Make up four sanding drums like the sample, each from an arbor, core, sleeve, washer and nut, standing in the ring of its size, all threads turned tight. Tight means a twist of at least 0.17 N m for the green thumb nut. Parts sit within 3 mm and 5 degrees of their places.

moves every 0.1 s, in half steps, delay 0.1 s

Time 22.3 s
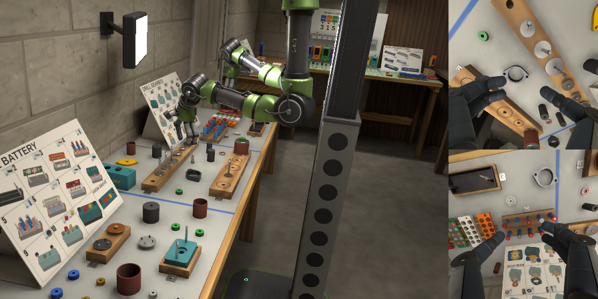C521 R519610714499600500470500405060t500461645i512538647m488538647e579574644 L472628591501600500449500586049t500534631i512468632m488467632e559573534

L417520514500494503500
L451518508
hold
hold
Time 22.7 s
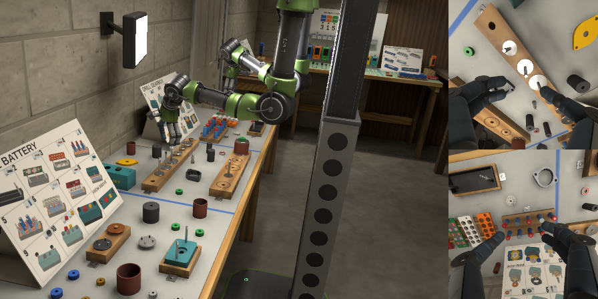C521 R518610714500600500470500405060t500461645i512538647m488538647e579574644 L459631594500600500446500584049t500534631i512468632m488467632e547574541

hold
hold
hold
hold
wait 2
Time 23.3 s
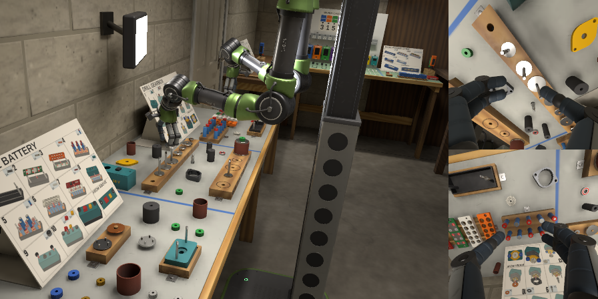C521 R519610714499600500470500405060t500461645i512538647m488538647e579574644 L458631594500600500446500584049t500534631i512468632m488467632e546574542

hold
hold
hold
L503498497
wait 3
L502522499
L502548499
L502578499
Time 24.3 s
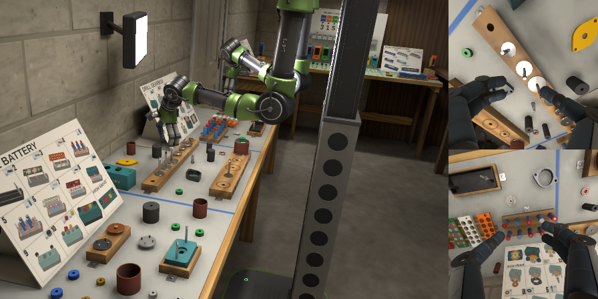C521 R519610714499600500470500405060t500461645i512538647m488538647e579574644 L458632593500600500446500584049t500534631i512468632m488467632e546574541

L502596499
L502600499
L502594499
L502576499
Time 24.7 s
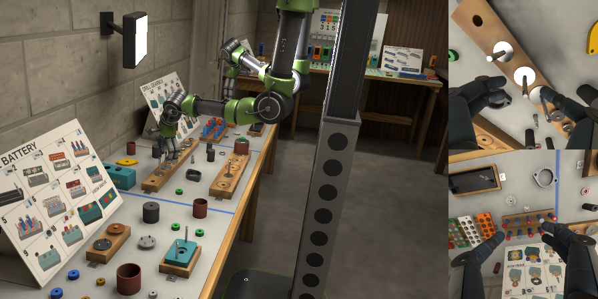C521 R519610714499600500470500405060t500461645i512538647m488538647e579574644 L458648593500600500446500584049t500534631i512467632m488467632e544574542

L502556499t500496499i500504499m500504499
L503534497m500505499
L502518499i500504499
Lt500496499i500506499m500505499
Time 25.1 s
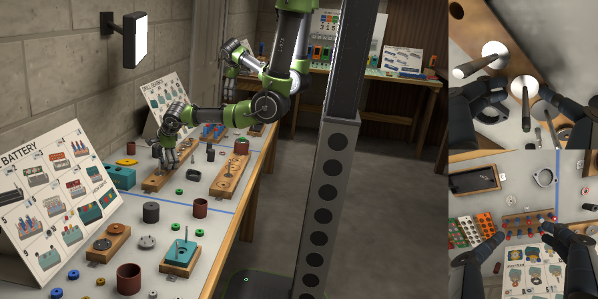C521 R519610714499600500470500405060t500461645i512538647m488538647e579574644 L458655593500600500446500584043t500531630i512470631m488471631e542574543

Lt500494499m500506499
Lt500495500i500505500
Lt500501500i500505500m500505500
Lt500500501i500501500m500501500
Lt500496499i500502499m500503499
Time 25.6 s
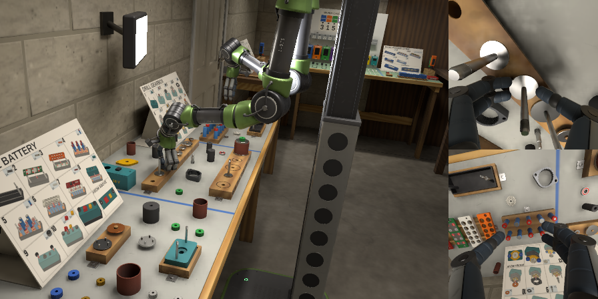C521 R519610714499600500470500405060t500461645i512538647m488538647e579574644 L458656593500600500446500584034t500527629i512476631m488476631e542574543

hold
Li500503499
Lt500495499m500504499
Lt500495498i500504498
L503500497t500495498i500505498m500505498
L503492497
L503478497499498498500t500494498i500506498m500506498
L502458499
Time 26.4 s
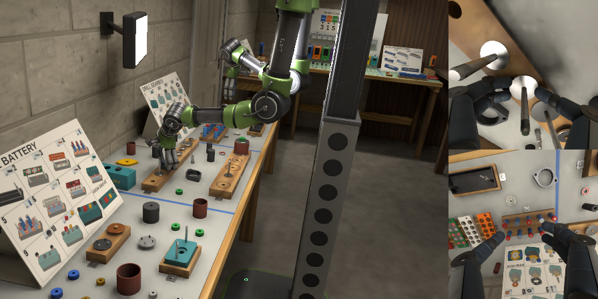C521 R519610714499600500470500405060t500461645i512538647m488538647e579574644 L458655593500600500446500584032t500525628i512476631m488476631e542574543

L503434497t500492497m500506498
L509406495500500500500
L519384489t500491496i500507497m500507497
L543378476
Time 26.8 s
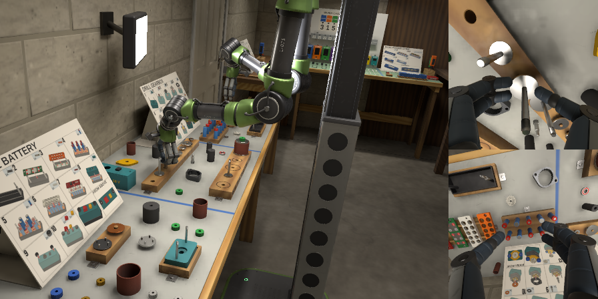C521 R519610714499600500470500405060t500461645i512538647m488538647e579574644 L459645593500600500445500584032t500525629i512476631m488476631e546574541

L571388460t500490496i500508497m500508497
L600418445
L621450432t500489494i500509496m500509496
L634476426
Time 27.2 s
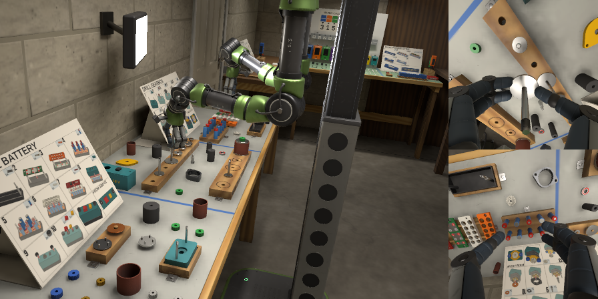C521 R519610714500600500470500405060t500461645i512538647m488538647e579574644 L467630589500600500445500584032t500525629i512476631m488476631e555574537

L637490423
L639496422500502500500
L637500423
L636514424
